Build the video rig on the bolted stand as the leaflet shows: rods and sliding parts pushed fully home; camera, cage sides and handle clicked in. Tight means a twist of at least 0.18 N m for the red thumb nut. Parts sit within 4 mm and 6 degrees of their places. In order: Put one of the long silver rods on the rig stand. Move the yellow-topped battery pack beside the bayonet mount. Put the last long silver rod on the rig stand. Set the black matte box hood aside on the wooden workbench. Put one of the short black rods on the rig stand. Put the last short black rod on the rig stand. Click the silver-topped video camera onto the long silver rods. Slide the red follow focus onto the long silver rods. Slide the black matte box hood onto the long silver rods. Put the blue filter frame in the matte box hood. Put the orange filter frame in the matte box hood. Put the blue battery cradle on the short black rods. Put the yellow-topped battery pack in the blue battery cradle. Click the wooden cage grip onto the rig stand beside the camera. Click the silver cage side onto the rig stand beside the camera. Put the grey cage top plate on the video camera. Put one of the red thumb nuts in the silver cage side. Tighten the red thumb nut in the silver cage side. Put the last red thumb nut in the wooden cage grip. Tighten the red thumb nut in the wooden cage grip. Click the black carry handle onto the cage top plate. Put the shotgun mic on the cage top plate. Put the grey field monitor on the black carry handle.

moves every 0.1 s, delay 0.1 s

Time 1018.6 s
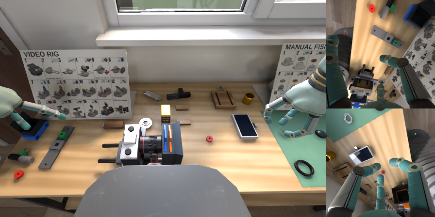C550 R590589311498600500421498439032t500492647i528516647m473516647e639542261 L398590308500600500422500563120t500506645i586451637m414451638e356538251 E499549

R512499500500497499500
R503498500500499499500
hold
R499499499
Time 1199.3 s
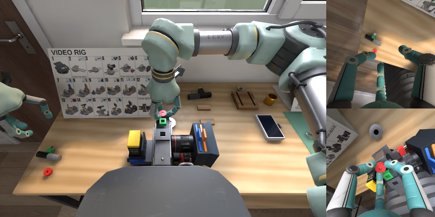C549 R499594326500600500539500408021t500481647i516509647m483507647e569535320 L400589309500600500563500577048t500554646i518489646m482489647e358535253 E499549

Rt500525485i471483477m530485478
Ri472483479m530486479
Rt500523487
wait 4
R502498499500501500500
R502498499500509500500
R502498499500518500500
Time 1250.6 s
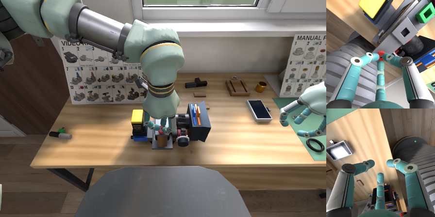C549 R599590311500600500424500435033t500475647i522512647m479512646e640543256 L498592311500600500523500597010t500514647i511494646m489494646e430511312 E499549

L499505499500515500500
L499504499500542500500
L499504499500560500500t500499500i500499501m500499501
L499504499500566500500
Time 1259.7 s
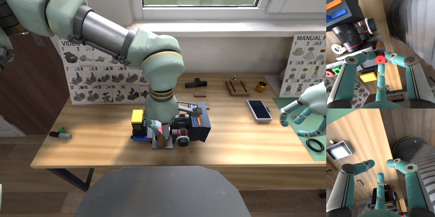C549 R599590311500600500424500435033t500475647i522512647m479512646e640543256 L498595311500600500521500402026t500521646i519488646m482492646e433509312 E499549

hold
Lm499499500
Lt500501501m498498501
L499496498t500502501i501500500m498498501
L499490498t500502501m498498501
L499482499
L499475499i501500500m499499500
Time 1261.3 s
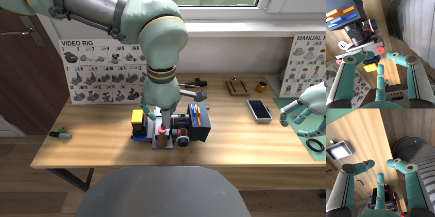C549 R599590311500600500424500435033t500475647i522512647m479512646e640543256 L498582311500600500521500402033t500524646i521487646m478488646e431502307 E499549

R486504522506493500500t500483500i514509500m485509501 L476501498500475500500
R478507536510489501500t500477500i520512500m479512500 L462502498500460500500
R473509545512486501500t500475500i523513500m476513500 L454503499500452500500
R470510550514484500500t500474500i524514500m476514500 L449503498500447500500
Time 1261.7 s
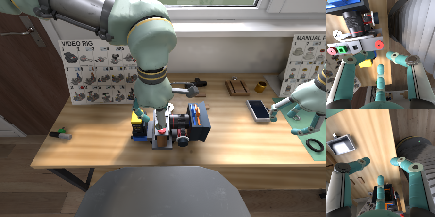C549 R595592318500600506429504430062t500460647i533520647m466520647e639543261 L491583311500600500544500410033t500524646i521487646m478488646e424501306 E499549

R469511552514484500500t500473499i525514499m476514499 L449503498500445501500
R469511552515484499500t500474499i523513499m477513499 L449503498500445501500
R470511552515484499500 L449503497500445501500
R470511553516484498500 L449503497501445500500e455506476
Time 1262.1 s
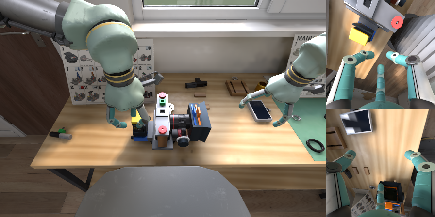C549 R585596337497598521444516419131t500426647i563537647m437536647e634545272 L474584310500600499590500456033t500524646i521487646m478488646e408502300 E499549

R469511553516484497500 L449503497501444500500
R469511553516485496500t500501500 L449503498500444500500
R469511552515485496500 L449503498500445501500
R470511553515485495500e475511531 L449503498500445501500
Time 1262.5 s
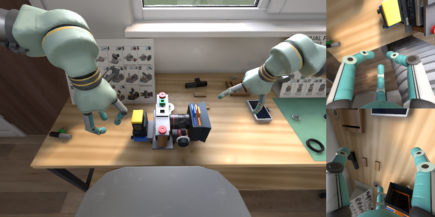C549 R574601356494592538461533414142t500417646i571541647m429541646e627549284 L456585310500600500598500522033t500524646i521487646m478488646e392505291 E499549

R470511553516486495500 L449503498500445501500
R470512553516486494500 L449503497500445500500e464516466
R470512552516486494500 L449503498500445500500e464521466
R470511553516487493500 L450503498500445500500e466527467
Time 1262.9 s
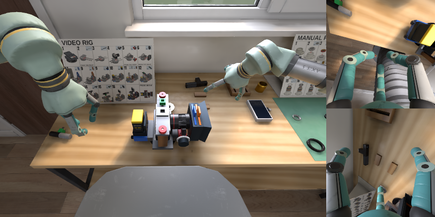C549 R564605376492585552479550416142t500419646i571541647m429541646e618553294 L439586310500600500563500578033t500524646i521487646m478488646e377510279 E499549

R471512553517487492500 L450503498500445501500e469531468
R471512553517488492500 L450503498500445501500e472533468
R472512551516488492500 L450503498500445501500
R476510544514490492500 L450503498500445501500
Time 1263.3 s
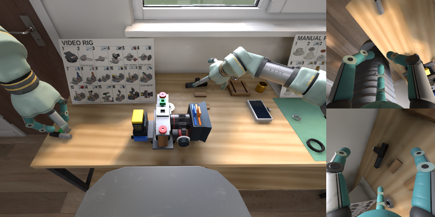C549 R553609395489574566497566425142t500419646i571541647m429541646e607559304 L421588309501600500500500600033t500524646i521487646m478488646e366521266 E499549

R481507536512492493500 L451503497500446501500
R489504522 L457502497500452501500
R496500510504498498500 L465501498500460500500
L478500498500475500500
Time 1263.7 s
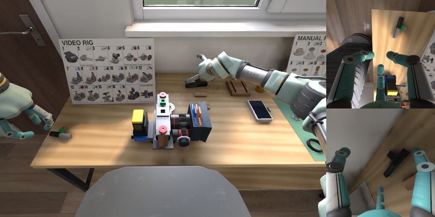C549 R546612409487565575510576435142t500419646i571541647m429541646e597564309 L404590309501600500439500579033t500524646i521487646m478488646e359530254 E499549

R502499499 L490499499500488501500
L498499499500497501500
hold
hold
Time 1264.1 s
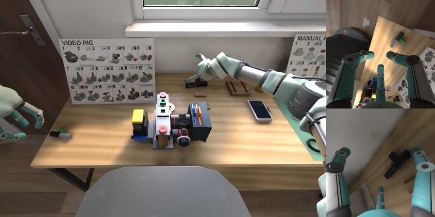C549 R545612410487564575511576437142t500419646i571541647m429541646e596565310 L398590309500600500423500564033t500524646i521487646m478488646e357533251 E499549

L501498499
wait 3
L502498499
L503498499
hold
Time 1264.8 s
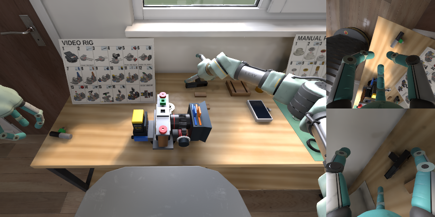C549 R545613410487564575511576436142t500419646i571541647m429541646e596565310 L398590309500600500423500564033t500524646i521487646m478488646e357533251 E499549

hold
L501499499
hold
hold
Rt500496499i503502499m497502499
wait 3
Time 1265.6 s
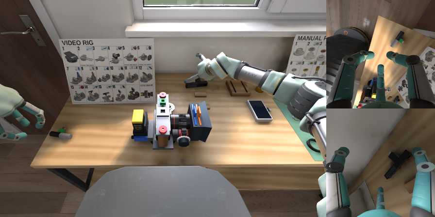C549 R545613410487564575511576436142t500415645i573543646m426543645e596565310 L398590309500600500423500564033t500524646i521487646m478488646e357533251 E499549

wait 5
R500509503
R500519507501501501500
R500526510
R500525511
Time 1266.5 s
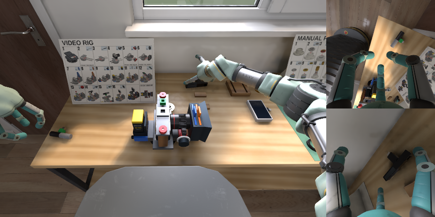C549 R545617412487564576510577437142t500415645i574543646m425543645e594567310 L398590309500600500423500564033t500524646i521487646m478488646e357533251 E499549

R500523510500500500500
R499520508
R500513505
hold
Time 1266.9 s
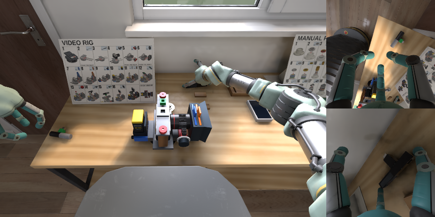C549 R545625415487564576510577437142t500415645i574543646m426543645e589572311 L398590309500600500423500564033t500524646i521487646m478488646e357533251 E499549

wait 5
R500498499
hold
R500498498
hold
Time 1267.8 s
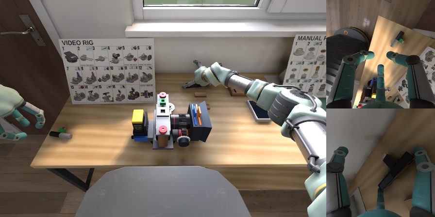C549 R545626416487564576510577437142t500415645i574543646m426543645e587573312 L398590309500600500423500564033t500524646i521487646m478488646e357533251 E499549

hold
hold
Rt500508501i494496501m507496501
Ri493496501m508496501
Rt500507501i498499501
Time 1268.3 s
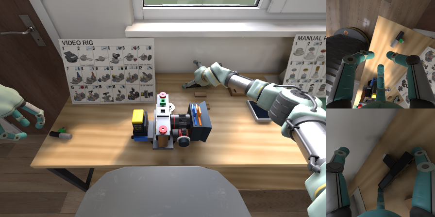C549 R545626416487564576510577437142t500419646i571541646m429540646e588573311 L398590309500600500423500564033t500524646i521487646m478488646e357533251 E499549

Rt500504500m500501500
Rm499501501
Rt500503500
Rt500503500
Rt500508503i485491505m516491504
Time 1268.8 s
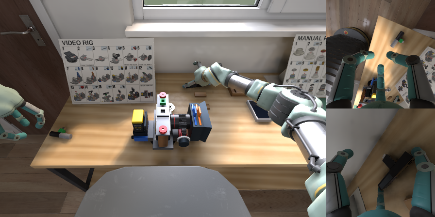C549 R545626416487564576510577437142t500425646i572541646m430541646e588573312 L398590309500600500423500564033t500524646i521487646m478488646e357533251 E499549

Rt500525504i463479507m538478505
Rt500541500i441466499m559466496
Rt500540497i435467494m564467491
Ri435474492m564475490
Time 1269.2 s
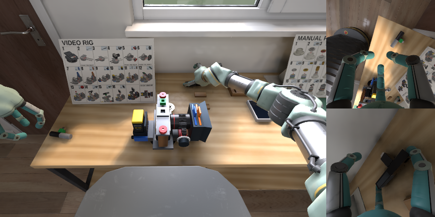C549 R545626416487564576510577437113t500450650i567527649m434526649e588573311 L398590309500600500423500564033t500524646i521487646m478488646e357533251 E499549

Rt500506500i439483494m562484492
Rt500491503i447491498m555492497
Rt500457501i492516499m512515500
Rt500469498i484512495m517514497
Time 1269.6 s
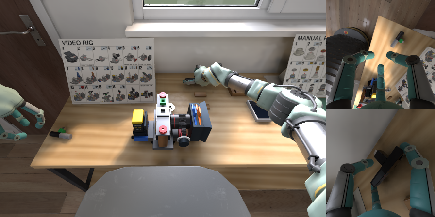C549 R545626416487564576510577437094t500470648i566515649m433514648e588573311 L398590309500600500423500564033t500524646i521487646m478488646e357533251 E499549

Rt500472496i489515495m511517496
Rt500486497i492510497m507512498
Ri491508501m508509501
Rt500495500i488507502m511508502
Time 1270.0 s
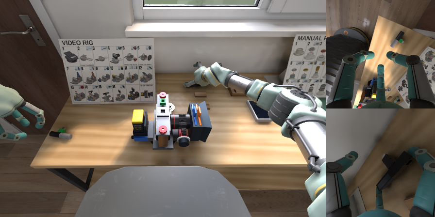C549 R545626416487564576510577437130t500432647i568535642m433535643e588573311 L398590309500600500423500564033t500524646i521487646m478488646e357533251 E499549

Ri487504503m512505503
R501496499i486501504m513502504
R501487499i485498505m514499505
R500477499i484497505m516497505
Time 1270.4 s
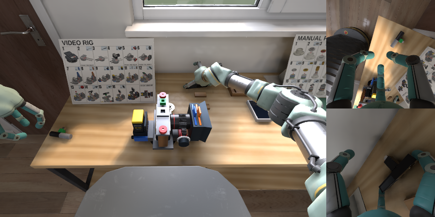C549 R545626416487564576510577437140t500427647i567543642m432544643e588573311 L398590309500600500423500564033t500524646i521487646m478488646e357533251 E499549

R500469498i483495505m518495505
R501468498i482494505m519494505
R501478498i481493506m519493505
R501488499i480492506m520492505
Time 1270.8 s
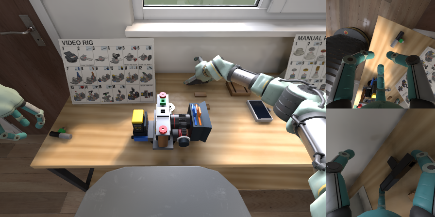C549 R544617416487564576510577437139t500427647i567543644m433543644e590568312 L398590309500600500423500564033t500524646i521487646m478488646e357533251 E499549

Ri479491505m520491505
Ri478491505m521491505
Rm522491504
Ri477493504m523492504
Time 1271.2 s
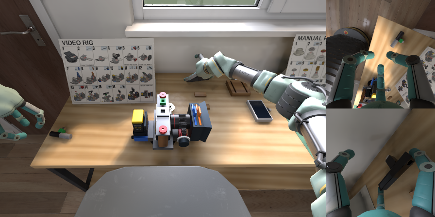C549 R545615416487564576510577437136t500427647i567538646m433539646e590567312 L398590309500600500423500564033t500524646i521487646m478488646e357533251 E499549

Ri476494504m524493504
Ri475494503m525494503
Ri474494503m526494503
Rt500491499
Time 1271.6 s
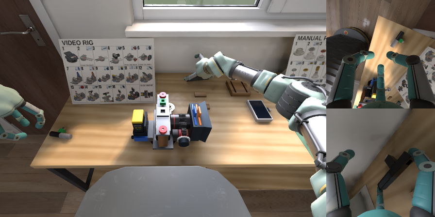C549 R545615416487564576510577437134t500427647i567536646m433536646e590567312 L398590309500600500423500564033t500524646i521487646m478488646e357533251 E499549

Rt500479493i475495503
Rt500479492
Rt500483492
Rt500489494m525496503
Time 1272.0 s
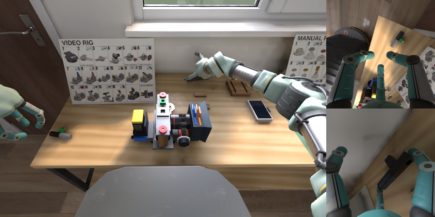C549 R545615416487564576510577437142t500410641i567536646m433535646e590567312 L398590309500600500423500564033t500524646i521487646m478488646e357533251 E499549

Ri474495503
hold
hold
hold
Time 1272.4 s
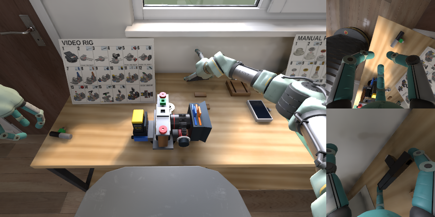C549 R545615416487564576510577437142t500399636i567536646m433535646e590567312 L398590309500600500423500564033t500524646i521487646m478488646e357533251 E499549

hold
R495491490498500500500e500489503
R488482481495500500500e503482502
R481471470492501500500 Le501501504
R476466463490501500500
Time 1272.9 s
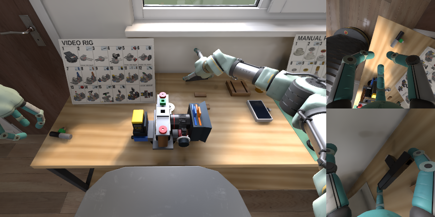C549 R542612412487567574510575434142t500399635i567536646m433535646e591564312 L398590309500600500423500564033t500524646i521487646m478488646e357533251 E499549

R473463458488501499500
R472463457485500499500
R471466457478501499500
R470471457472502499500
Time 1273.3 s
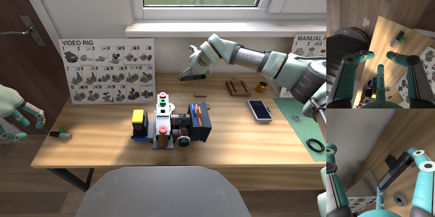C549 R533600398489577563510564424142t500399635i567536646m433535646e592553313 L398590309500600500423500564033t500524646i521487646m478488646e357534251 E499549

R470474458468502498500
R470476458466502498500
R471476459466502497500
R471477459466503497500
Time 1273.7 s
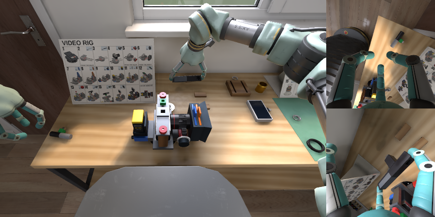C549 R522592383492595530508531405142t500399635i567536646m433535646e582539317 L398590309500600500423500564033t500524646i521487646m478488646e357534251 E499549

R472477460466503497500
R472478460467503496500
R470479459469502496500
R469481456472502496500
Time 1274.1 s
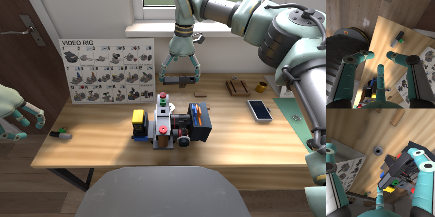C549 R513585368497599490505490401142t500399635i567536646m433535646e563530320 L398590309500600500423500564033t500524646i521487646m478488646e357534251 E499549

R468484452478502497500
R468488450484502498500
R469493449489501498500
R472497453493501499500
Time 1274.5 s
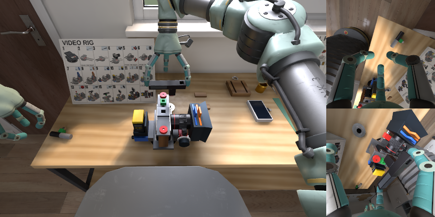C549 R501580351500594465502465406142t500399635i566535646m433535646e549526319 L399590309500600500423500564033t500524646i521487646m478488646e358534251 E499549

R480507466
R489514481498500500500
R497514492
hold
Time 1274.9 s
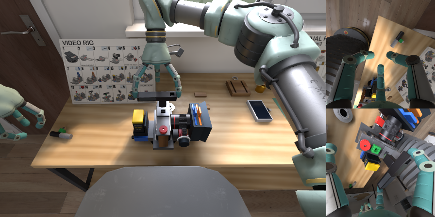C549 R494583341501592461502461408142t500399636i567535646m433535646e550529320 L399590309500600500423500564033t500524646i521487646m478488646e358534252 E499549

hold
hold
hold
hold
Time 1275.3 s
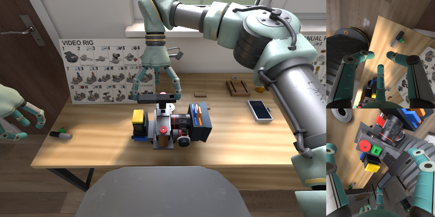C549 R494584340501592461502461408142t500399636i567535646m433535646e550530320 L399590309500600500423500564033t500524646i521487646m478488646e358534251 E499549

hold
R502499499
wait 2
R502500498495501500500
R503502498489501501500
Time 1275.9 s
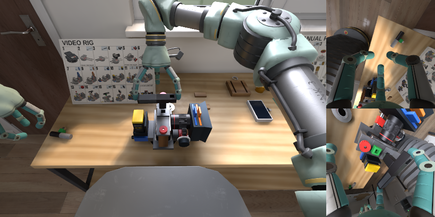C549 R494584340501592461502461408142t500399636i567535646m433535646e550530320 L399590309500600500423500564033t500524646i521487646m478488646e358534251 E499549

R504504498485502501500
R503504498485502501500
R502502497490501500500
hold
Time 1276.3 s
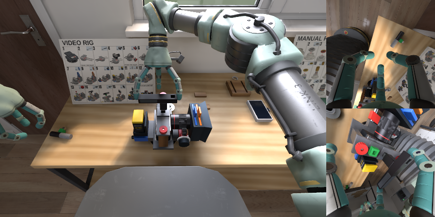C549 R495586340499584446500446416142t500399636i567535646m433535646e545533320 L399590309500600500423500564033t500524646i521487646m478488646e358534251 E499549

R502498497499500500500
hold
hold
hold
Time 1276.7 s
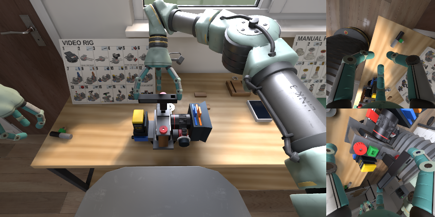C549 R495586340500583444500444417142t500399636i567535646m433535646e543533320 L399590309500600500423500564033t500524646i521487646m478488646e358534251 E499549

R501502497498500500500
R501506496496500500500
R501508496
R501507497
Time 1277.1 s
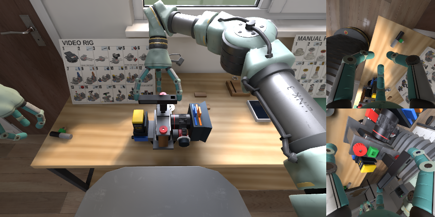C549 R495587339500581442500442419142t500399636i567535646m433535646e543534320 L399590309500600500423500564033t500524646i521487646m478488646e358534251 E499549

hold
hold
hold
hold
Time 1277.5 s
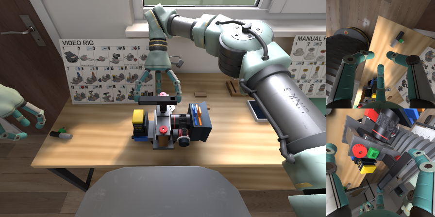C549 R495588339500581441500441419142t500399636i566537646m434536646e542536321 L399590309500600500423500564033t500524646i521487646m478488646e358534252 E499549

hold
R501496498
R501492498
R501491498
hold
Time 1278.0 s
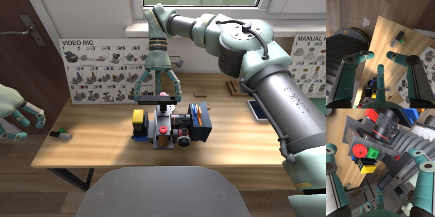C549 R495588339500581441500441419142t500399636i566536646m434536646e542535320 L399590309500600500423500564033t500524646i521487646m478488646e358534251 E499549

hold
hold
hold
hold
hold
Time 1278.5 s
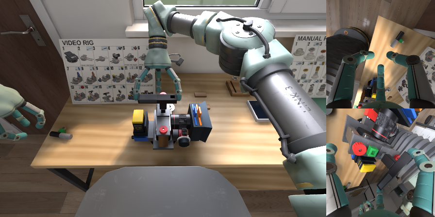C549 R495586339500581441500441419142t500399636i566535646m433535646e542534320 L399590309500600500423500564033t500524646i521487646m478488646e358534251 E499549

R502499497
hold
hold
hold
R502500497496500500500
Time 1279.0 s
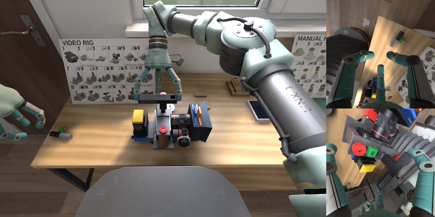C549 R495586339500581441500441419142t500399636i566535646m433535646e542534320 L399590309500600500423500564033t500524646i521487646m478488646e358534251 E499549

R502501496491500500500
R502503496488500500500
R501503496488500500500
hold
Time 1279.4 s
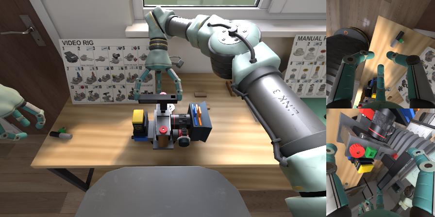C549 R495587339500574433500433426142t500399636i567535646m433535646e537536320 L399590309500600500423500564033t500524646i521487646m478488646e358534251 E499549

R500499496497500501500
hold
hold
hold
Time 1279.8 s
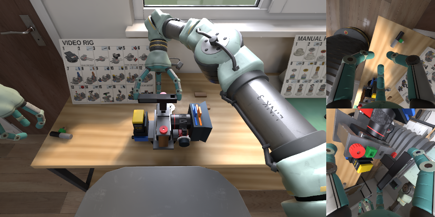C549 R495587339499571430500430429142t500399636i567534646m433535646e531539319 L399590309500600500423500564033t500524646i521487646m478488646e358534251 E499549

hold
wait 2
R502503494
R502506493500501499500
R503508494
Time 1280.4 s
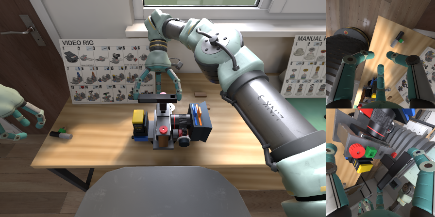C549 R495588338499571430500430429142t500399636i567534646m433535646e531539319 L399590309500600500423500564033t500524646i521487646m478488646e358534251 E499549

R502506495
R502504496
hold
hold
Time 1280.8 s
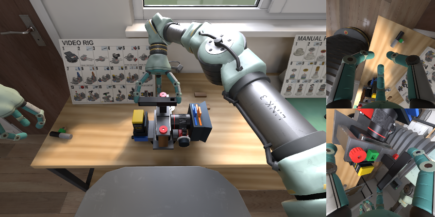C549 R495590338499571430499430429142t500399636i567534646m433535646e532540319 L399590309500600500423500564033t500524646i521487646m478488646e358534251 E499549

hold
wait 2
R502499495
hold
hold
